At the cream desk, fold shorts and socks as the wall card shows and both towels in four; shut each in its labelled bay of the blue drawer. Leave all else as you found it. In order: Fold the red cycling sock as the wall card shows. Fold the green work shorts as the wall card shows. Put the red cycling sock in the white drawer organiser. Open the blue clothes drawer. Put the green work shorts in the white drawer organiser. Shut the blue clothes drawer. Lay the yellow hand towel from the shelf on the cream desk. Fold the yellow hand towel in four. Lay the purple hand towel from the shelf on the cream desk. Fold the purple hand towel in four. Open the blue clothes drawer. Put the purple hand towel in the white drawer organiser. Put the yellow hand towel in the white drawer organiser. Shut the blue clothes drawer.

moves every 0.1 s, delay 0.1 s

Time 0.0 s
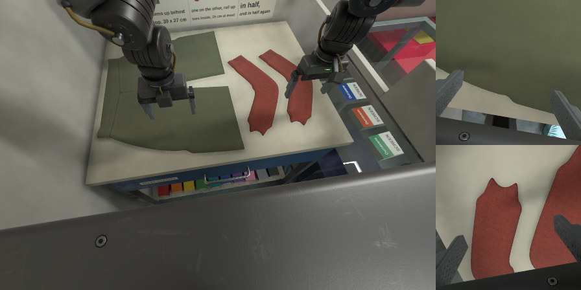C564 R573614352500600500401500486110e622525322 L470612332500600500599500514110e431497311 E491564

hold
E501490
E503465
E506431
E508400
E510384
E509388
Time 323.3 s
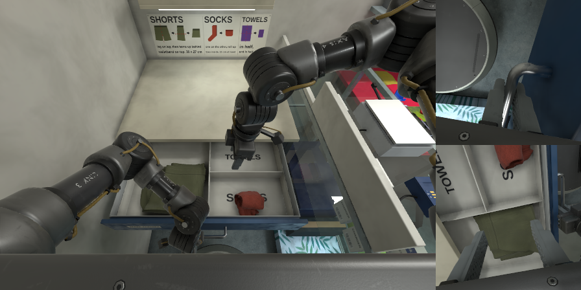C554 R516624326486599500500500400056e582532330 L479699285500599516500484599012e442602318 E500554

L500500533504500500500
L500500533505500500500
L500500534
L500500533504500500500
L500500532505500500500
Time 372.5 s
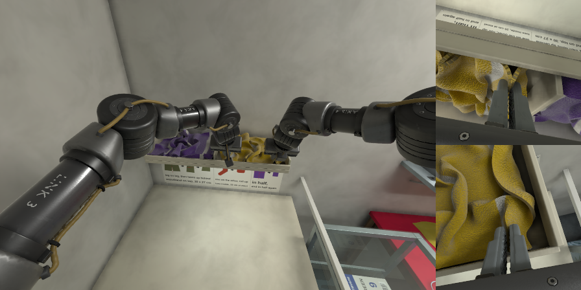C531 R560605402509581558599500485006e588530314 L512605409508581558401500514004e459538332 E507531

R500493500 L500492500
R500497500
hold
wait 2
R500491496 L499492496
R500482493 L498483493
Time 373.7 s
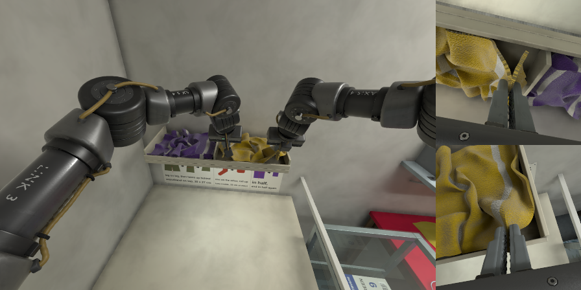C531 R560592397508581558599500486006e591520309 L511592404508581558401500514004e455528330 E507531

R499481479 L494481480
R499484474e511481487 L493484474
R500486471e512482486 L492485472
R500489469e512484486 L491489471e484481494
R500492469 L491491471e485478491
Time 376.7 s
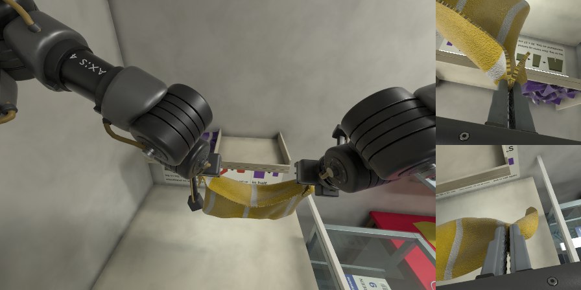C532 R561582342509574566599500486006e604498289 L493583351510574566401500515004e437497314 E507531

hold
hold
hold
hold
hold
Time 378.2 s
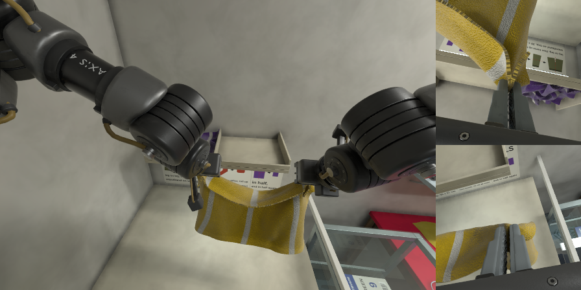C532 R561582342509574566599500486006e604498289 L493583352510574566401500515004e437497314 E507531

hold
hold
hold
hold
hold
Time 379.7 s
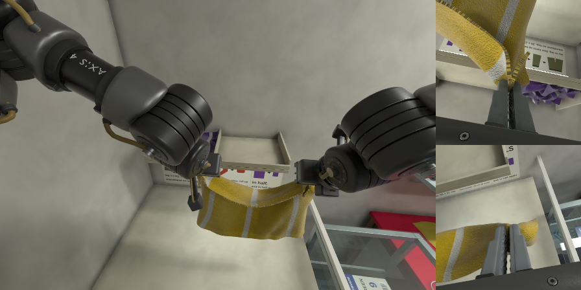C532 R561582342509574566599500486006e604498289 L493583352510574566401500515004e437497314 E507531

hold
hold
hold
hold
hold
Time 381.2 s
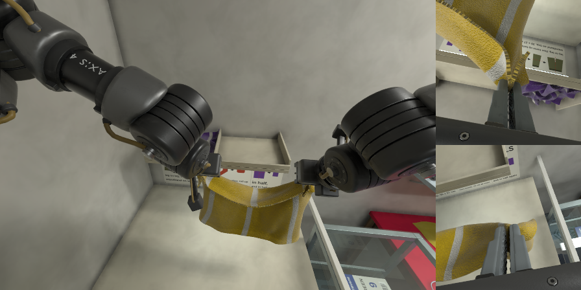C532 R561582342509574566599500486006e604498289 L493583352510574566401500515004e437497314 E507531

hold
hold
hold
hold
hold
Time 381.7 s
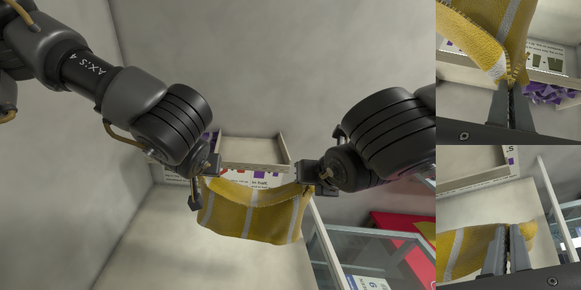C532 R561582342509574566599500486006e604498289 L493583352510574566401500515004e437497314 E507531

hold
hold
hold
hold
hold
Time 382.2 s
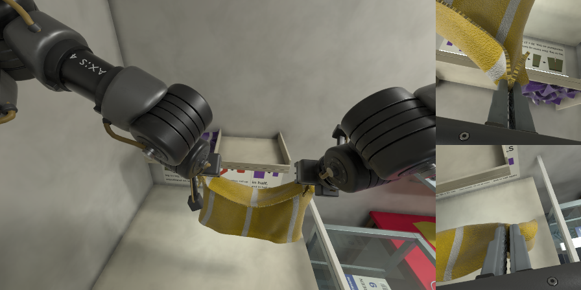C532 R561582342509574566599500486006e604498289 L493583352510574566401500515004e437497314 E507531

hold
hold
hold
hold
hold
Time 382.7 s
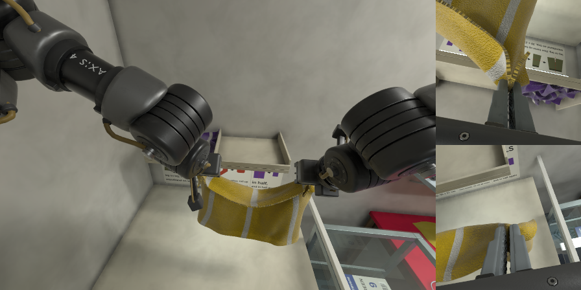C532 R561582342509574566599500486006e604498289 L493583352510574566401500515004e437497314 E507531

hold
hold
hold
hold
hold
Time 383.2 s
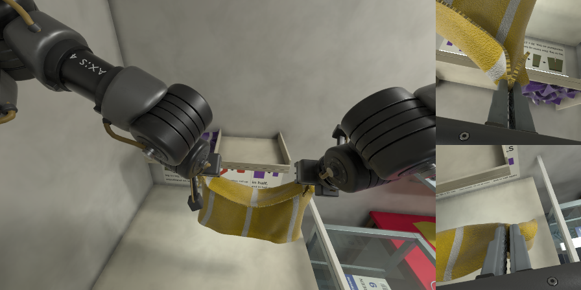C532 R561582342509574566599500486006e604498289 L493583352510574566401500515004e437497314 E507531

hold
R500502499 L500503500
R500508499e499508500 L500509500e500508500
R500516500e499516499 L500516500e499516499
R500524500e499523500 L500523500e499523500
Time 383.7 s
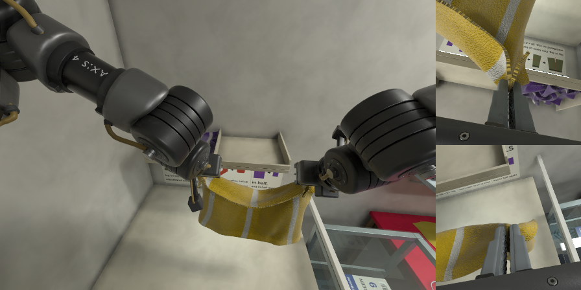C531 R561583342509574566599500486006e604500289 L493583352510574566401500515004e438498314 E507531

R500528500e499525503 L500527500e501526502
R500529500e499526504 L500529500e502526503
R500523500e500523501 L500524500e500523500
R500521500e500522500 L500522500e499522500
R500521499e500522500 L499521499e499522500
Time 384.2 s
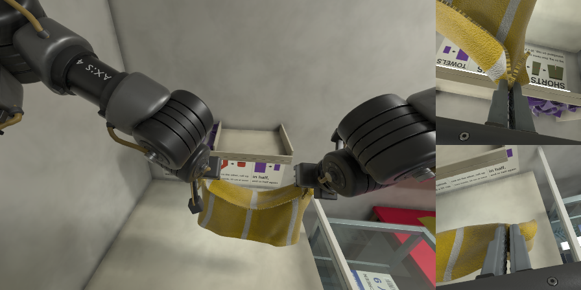C532 R561584342509574566599500486006e604500290 L493585352510574566401500515004e438499314 E507531

R500520499e500521499 L499520499e499521500
R500521500e500521499 L500521500e499521499
R500521500e500522499 L500521500e500522499
R500522500e500523500 L500522500e500523500
R500521500e500522500 L500521500e499522500
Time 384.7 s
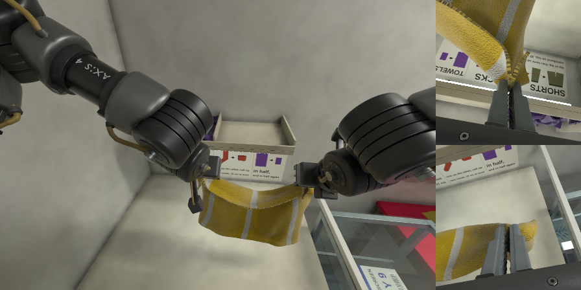C532 R561584342509574566599500486006e604499290 L493584352510574566401500515004e438498314 E507531

R500519500e500520498 L500519500e498520498
R500512500e501515496 L500512499e497515496
L500505499
R500500499
hold
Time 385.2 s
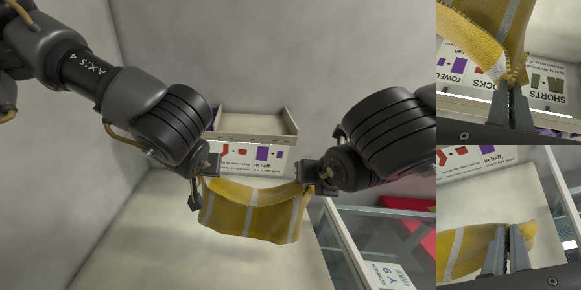C532 R561582342509574566599500486006e604498288 L493583352510574566401500515004e437497314 E507531

hold
hold
hold
hold
hold
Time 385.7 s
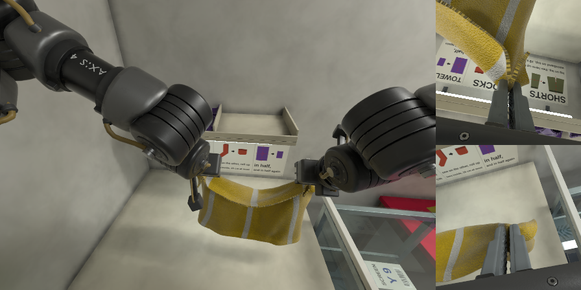C532 R561582342509574566599500486006e604498288 L493583352510574566401500515004e438497314 E507531

hold
hold
hold
hold
hold
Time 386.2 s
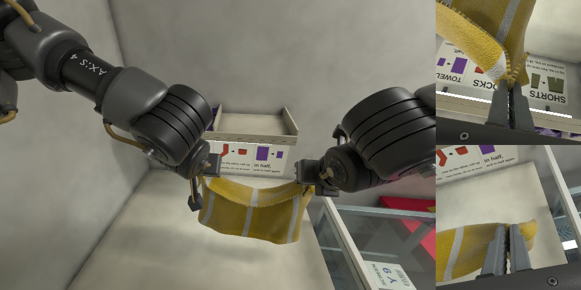C532 R561582342509574566599500486006e604498289 L493583352510574566401500515004e438497314 E507531

hold
hold
hold
hold
hold
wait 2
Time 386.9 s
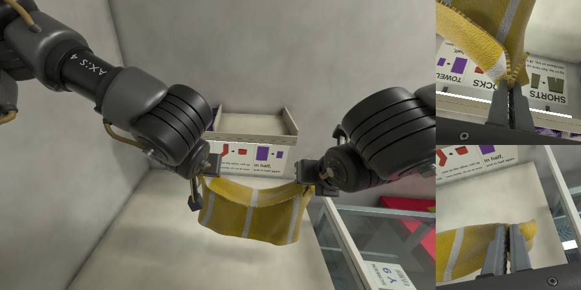C532 R561582342509574566599500486006e604498289 L493583352510574566401500515004e438497314 E507531

hold
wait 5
E499503
E492521
E483549
E475572
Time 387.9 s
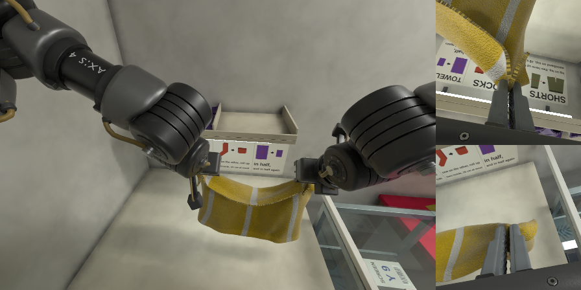C535 R558581344508574566599500488006e603497292 L490581352508574567401500512004e436495313 E506535

E474577
E480558
hold
hold
hold
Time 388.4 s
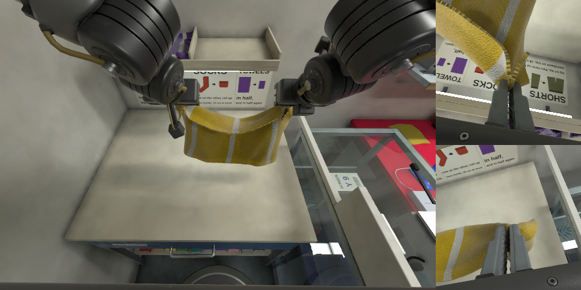C551 R548575351502574567600500497006e597491303 L479576353502574567400500503004e428490310 E500551

hold
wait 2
R502504507499500500500 L498504508499500500500
R504509515498500500500 L496508516498500500500
R505512522498500500500 L495511522497500500500
R505511523498500500500 L496511523
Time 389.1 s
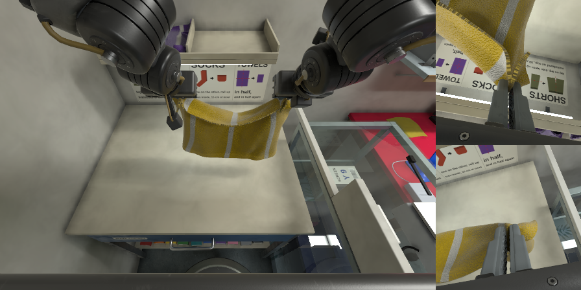C552 R548577355502575566600500497006e599495307 L478578357502575566400500503004e425493313 E500552

R504510522497500500500 L496510522498500500500
R505509520 L496508520498500499500
R505508519498500500500 L496508519497500499500
R505510520498500500500 L496510520
R504512520498500500500 L496512520498500500500
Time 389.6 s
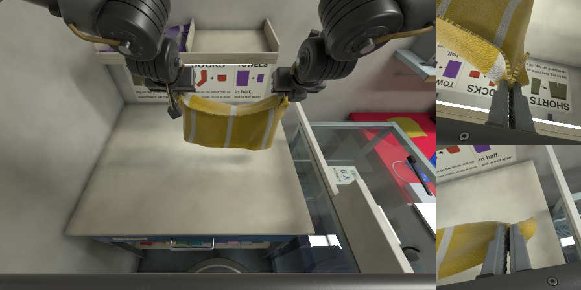C552 R551583367502578562600500497006e603503310 L475583369502578562400500503004e421501317 E500552

R505514519498500500500 L496514519498500500500
R504516516498500500500e500511506 L497515516497500500500e501511506
R504518512498500500500 L498518512497500500500
R502521507497500500500 L499521508497500500500
R501524504497500500500 L499524504497500500500
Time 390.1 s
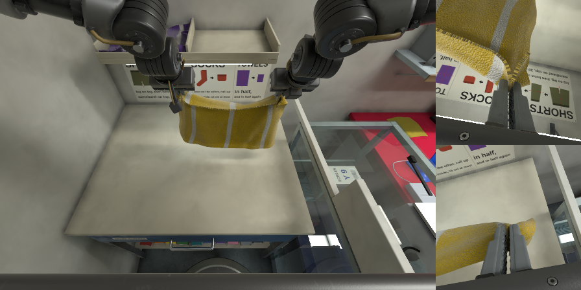C552 R553590374502581559600500497006e603509313 L474590376502581558400500503004e421507320 E500552

R500526501497500500500 L499525500497500500500
R500526498497500500500 L499526498497500500500
R500525495497500500500 L500526496497500500500
R499525494497500500500 L501526493497500500500
R499527491497500500500 L501527490497500500500
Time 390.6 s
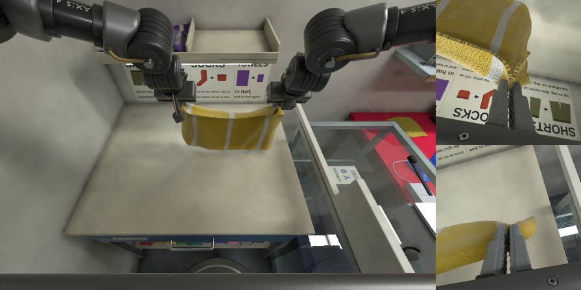C552 R553604373502584554600499497006e602517318 L474604375501584554400500503004e422516324 E500552

R500529488497500500500 L500528488497500500500
R500529484497500500500e499513505 L499529484497500500500e502514506
R500527481497500500500 L499527481497500500500e503512505
R499524477497500500500 L500525478497500500500
R499523476497500500500 L500522476497500500500
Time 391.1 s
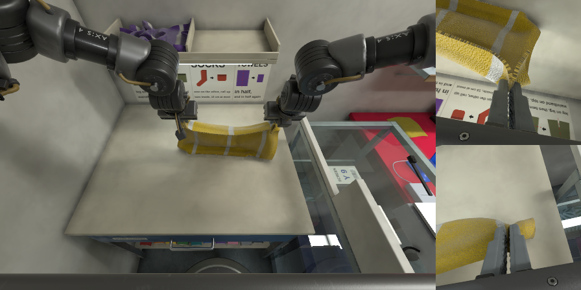C552 R553617366502587550600499497006e602524320 L474617368501587550400500503004e423523327 E500552

R500522474497500500500 L500522474497500500500
R500521474497500500500 L499520474497500500500
R500520474497500500500 L499520473497500500500
R500520473496500500500 L499520473497500500500
R500519473497500500500 L500520473497500500500
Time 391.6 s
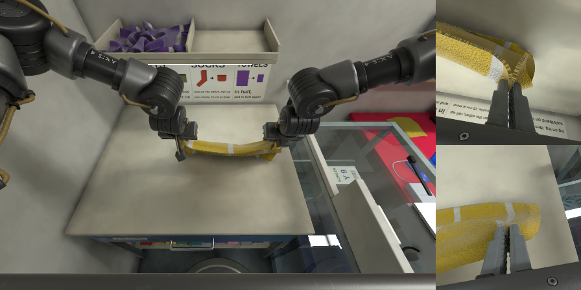C552 R552628354502589546600499497006e601530322 L474628356501589545400500503004e425529329 E500552

R499520473497500500500e494511504 L500520473497500500500e508510504
R499520473497500500500e493512505 L500520473497500500500
R500521474497500500500e493513505 L500520474497500500500
R500520475497500500500e494516505 L499520475496500500500
R500520477496500500500e497520504 L499519477496500500500
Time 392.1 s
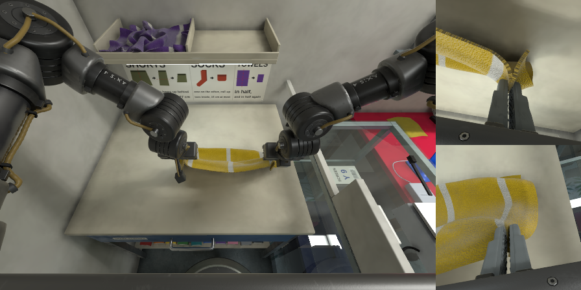C552 R552639339501591541600500497006e598537325 L473639342501592540400500503004e429535331 E500552

R499520477496500500500e501528503 L499520477497500500500
R499520477496500500500 L500520477497500500500
R500519477497500500500 L500519477497500500500
R500518478497500500500 L500518477496500500500
R500519476497500500500 L499519477496500500500
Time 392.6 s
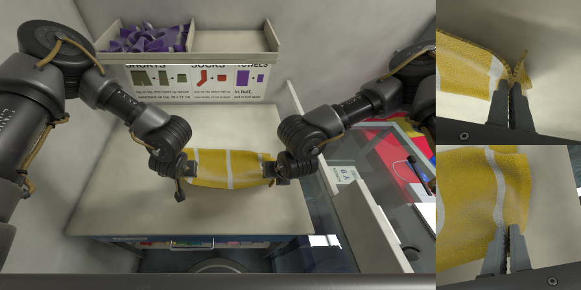C552 R552649328501594535600500497006e596549326 L473648330501594535400500503004e433544332 E500552

R500519476497500500500 L499519476496500500500e503524501
R500519476496500500500 L500519476497500500500e502530500
R499519477496500500500 L500518477497500500500e501529500
R499519477497500500500 L500519477497500500500e505526499
R500519477497500500500 L500519477497500500500e508522499
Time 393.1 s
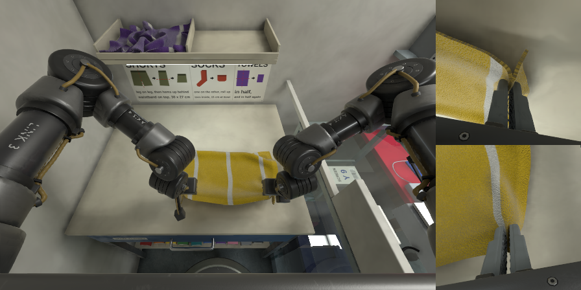C552 R552657318501595530600500497006e593559327 L473657320501595530400500502004e434557332 E500552

R500515480497500500500 L500516480497501500500e507516499
R500513483497500500500 L500513482497501500500e504514499
R500512485497500500500 L499511485497500500500
R499512485497500500500 L499512485497500500500
R499512485497500500500 L499512486497500500500
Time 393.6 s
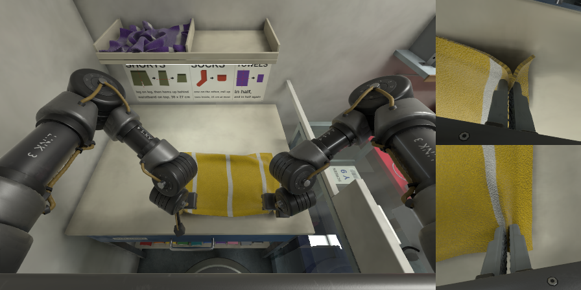C552 R551664309501597525600500497006e591566327 L472664311501597525400500503004e437564332 E500552

R500511486498500500500 L500511486
R500507491 L500506490
L500503495499500500500
R500500499
L500500501
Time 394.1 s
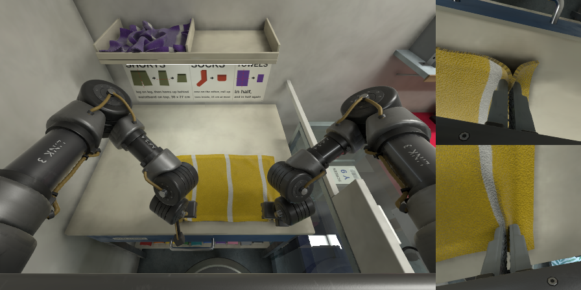C552 R551668304501597523600500497006e589570327 L472668306501597522400500503004e437568331 E500552

hold
hold
hold
R501500501
L500500501
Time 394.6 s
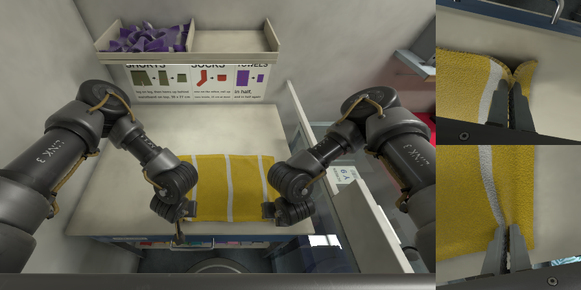C552 R551668304501597523600500497006e590570326 L472668306501597522400500503004e438568331 E500552

hold
hold
hold
R501502500500500500540 L499502500500500500540
R503504499499500500540e511507495 L497503499501500500540
R504505499499500501540e516510492 L496504499501500500540
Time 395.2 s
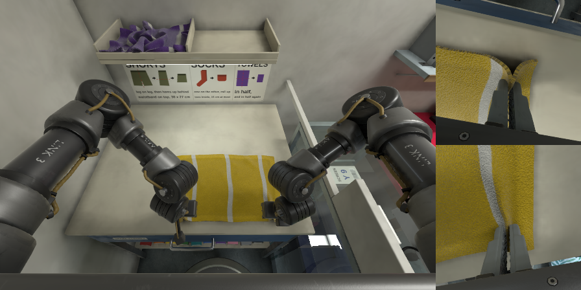C552 R552669305501597523600500497014e592571326 L472668307501597522400500503010e437569331 E500552

R504504500500500501527e515509493 L496504499500500500531
R505503500e512507494 L496503500
R504501499e509504496 L495501500
R504500499e507502497 L494500500
R504499499e506500498 L495500499
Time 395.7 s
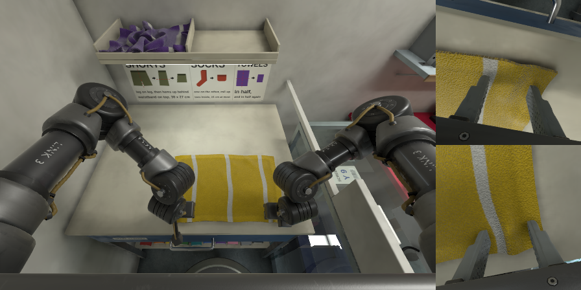C552 R554670304500597522600500497048e598574323 L470670307501597523400500503048e434570331 E500552

R505499500 L495499499
R505497500499500500500 L495497499
R506486500497500500500 L493486501498500500500
R507474501495500500500 L493474502496500500500
R504465502494500500500 L496466503494500500500
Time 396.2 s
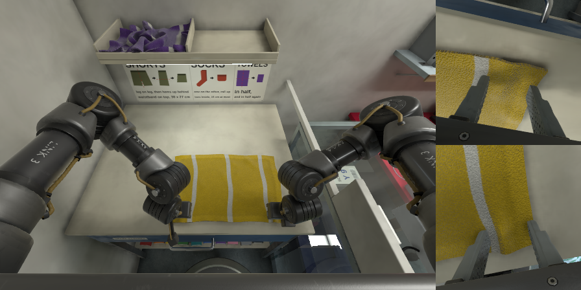C552 R557665304500598519600500497048e602569323 L467665307501598520400500503048e430565331 E500552

R499466502494500500500 L500467502494500500500
R498477502 L502477502496500500500
hold
R500499500 L500499500
hold
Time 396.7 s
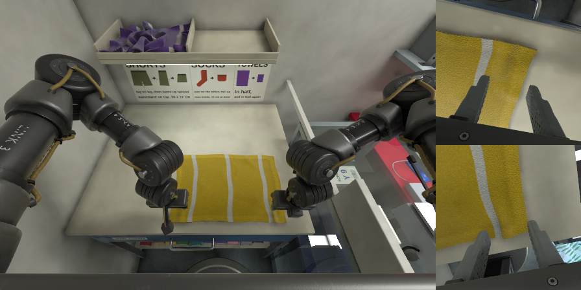C552 R557655305500599514600500497048e603559324 L467655307501599515400500503048e427555332 E500552

hold
R493499515 L507500500498500500500e507495501
R486498530502500500500 L515499500497500500500e513494502
R482497539 L520499501497500500500e516496502
R483497539503500500500 L520498501497500500500
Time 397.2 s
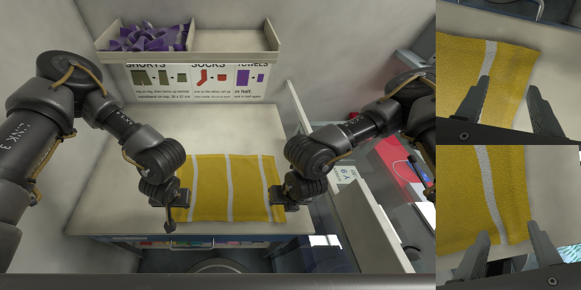C552 R553655313500599515600500497048e602556325 L471655307501599512400500503048e431553332 E500552

R483497539 L519499500496500500500
R482496539503500500500 L519498500496500500500
R482496538503500500500e485491506 L519498500496500500500
R481497538503500500500e482494505 L520499501497500500500
R481499538503500500500e482497505 L519500501497500500500
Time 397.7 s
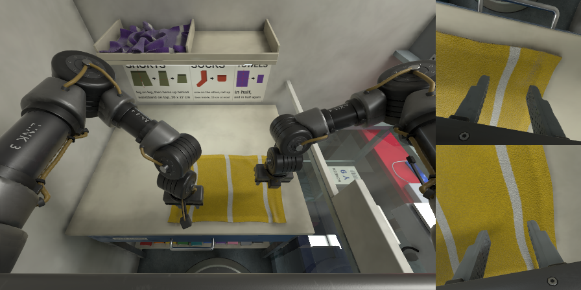C552 R545653332501598519600500497048e595553327 L480654308500600506400500503048e438553333 E500552

R479500536503500500500 L519500501497500500500
R477504534503500500500 L519501500496500500500
R475506532503500500500 L519502500496500500500
R476508526 L521505500
R477509521 L523508500
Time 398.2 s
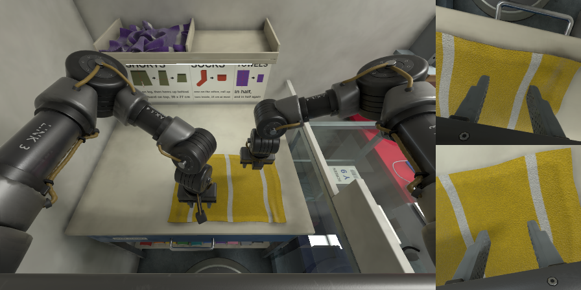C552 R534655349501597523600500497048e584556330 L490655308500600500400500503048e445555332 E500552

R479510517 L523510500
R479511515 L523511501
R479512514 L522512500
R478512515 L521514500
R478513513 L520514501
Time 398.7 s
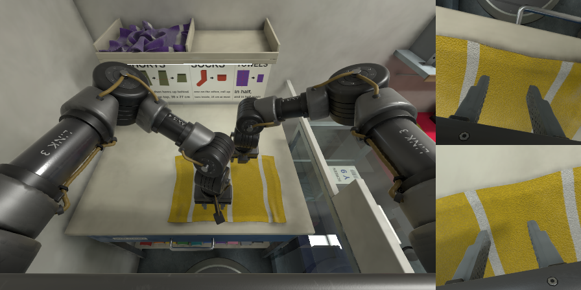C552 R522661358501597523600500497048e572561331 L502661308500600499400500503048e455560330 E500552

R478513513 L521514501
R478512513 L521513500
R479511513 L520513499
R486507509 L513508500
L506503500
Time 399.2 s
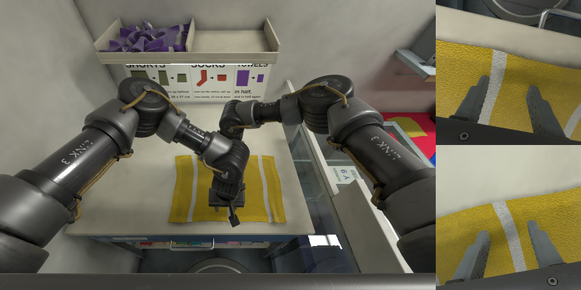C552 R512667365501597523600500497048e560566330 L512668308500600499400500503048e464566327 E500552

hold
hold
hold
R499503500 L499502500
R498507500 L499505500
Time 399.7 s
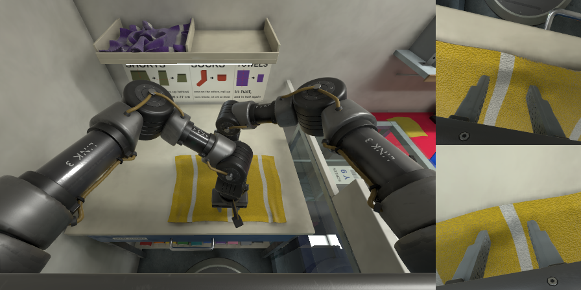C552 R512667365501597524600500497048e559567330 L512668308500600500400500503048e464566327 E500552

R497509500 L499507500
R498506501 L500506500
R499503501 L500504500
R500502500
R500502500 L500502500
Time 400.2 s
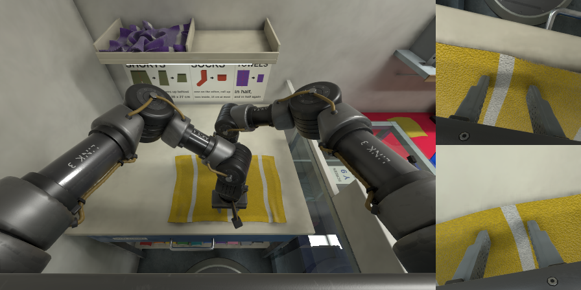C552 R511670365501597524600500497048e558569329 L512670308500600499400500503048e464568327 E500552

R500503500 L500503500
R500503501
R500503501 L500502500
R500502501 L500502500
R500502500 L500503499
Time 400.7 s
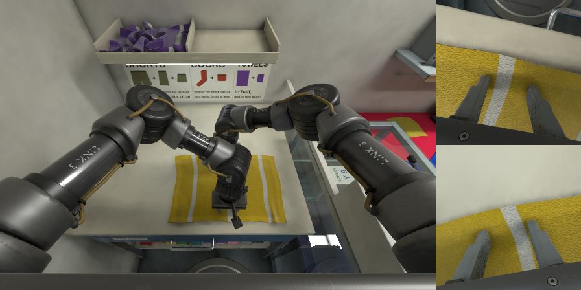C552 R511671365501597524600500497048e558570329 L512671308500600499400500503048e464569327 E500552

R500502500
L500502500
hold
hold
R500502501
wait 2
R500502500500500500490 L500501500500500500490
R500502500500500500490 L500502500500500500490
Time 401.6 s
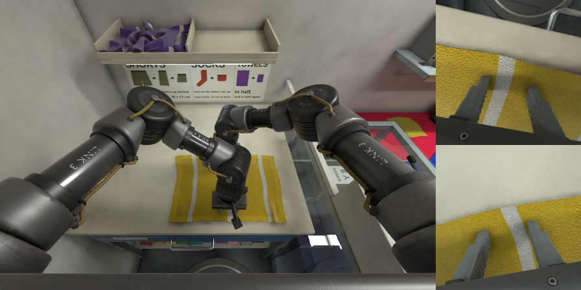C552 R511672366501597524600500497048e558570329 L512672308500600500400500503048e464569327 E500552

R500502501500500500490 L500502500500500500490
L499502500500500500490
R500503500500501500490 L499502500500500500490
R501503500500501500490 L499502500500500500490
R501503500500500500490 L500502500500500500490
